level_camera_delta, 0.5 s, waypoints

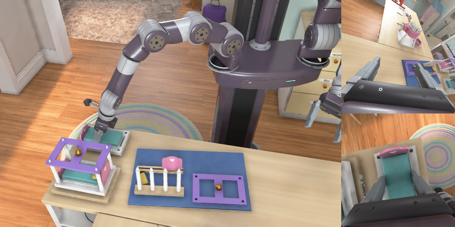R -293 953 883, -35 94 7, 21 0 98, 71. L 496 739 695, -46 53 -71, -88 -32 33, 94. Base. Camera 1007, 0 69 73, 100 0 0

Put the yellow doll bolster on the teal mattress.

R499498500500500500515 L500500500 B500500500
